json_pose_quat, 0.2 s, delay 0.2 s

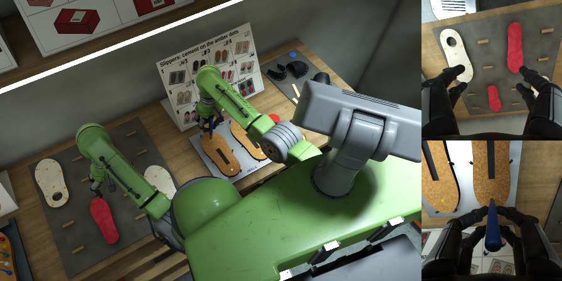R 591 23 108, 1 1 -100, -20 98 1, 9, tips 18 -11 146, 18 14 146, -18 6 145, -18 -4 145. L 420 391 182, 0 -1 -100, -1 100 -1, 96, tips 19 56 147, 18 -56 146, -18 -56 147, -18 56 147. Base. Camera -146 271 1192, 51 -18 -84, -33 -94 0
{"right": {"position": [0.591, 0.023, 0.108], "rotation": [0.006, -0.099, 0.995, 0.004], "gripper": 0.009, "thumb": [0.018, -0.011, 0.146], "index": [0.018, 0.014, 0.146], "middle": [-0.018, 0.006, 0.145], "ring": [-0.018, -0.004, 0.145]}, "left": {"position": [0.420, 0.391, 0.182], "rotation": [0.001, -0.006, 1.000, -0.003], "gripper": 0.096, "thumb": [0.019, 0.056, 0.147], "index": [0.018, -0.056, 0.146], "middle": [-0.018, -0.056, 0.147], "ring": [-0.018, 0.056, 0.147]}, "base": [0.000, 0.000, 0.000]}

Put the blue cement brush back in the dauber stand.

{"right": {"position": [0.593, 0.014, 0.117], "rotation": [0.008, -0.098, 0.995, 0.005], "gripper": 0.000, "thumb": [0.018, 0.005, 0.138], "index": [0.016, -0.009, 0.135], "middle": [-0.018, -0.015, 0.133], "ring": [-0.018, 0.018, 0.132]}, "left": {"position": [0.421, 0.391, 0.181], "rotation": [0.000, -0.006, 1.000, -0.003], "ring": [-0.018, 0.057, 0.147]}}
